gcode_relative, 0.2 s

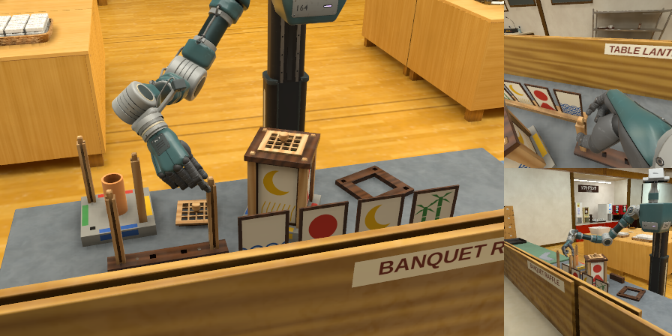R 584 -387 206, 5 60 -80, 100 -4 4, 24, tips 15 20 124, 15 74 126, 6 44 74, -10 40 66, -21 39 59. Base. Camera 1522 -503 800, -83 20 -51, 23 97 0

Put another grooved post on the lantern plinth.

G91 G1 X0.6 Y5.9 Z-10.0 A0.0 B0.0 C0.0 S19.8
M100 (thumb) 0.0 1.1 0.0
M100 (index) 0.0 -1.3 0.0
M100 (middle) -1.0 0.0 -0.2
M100 (ring) 0.1 1.1 0.0
